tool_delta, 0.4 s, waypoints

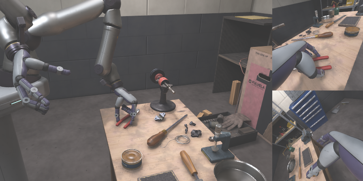R -225 246 576, 89 45 -5, -25 39 -89, 106, tips 16 -12 136, 28 115 137, 5 116 138, -18 116 134. L -52 542 885, -13 93 -35, -96 -3 27, 23, tips 17 -19 138, 25 -85 139, 6 -32 81, -11 -28 71. Camera 558, 0 41 91, 100 1 0

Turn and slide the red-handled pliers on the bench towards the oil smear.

R500500500 L500500501500500499545t500530498i503471498m500496518r500497516
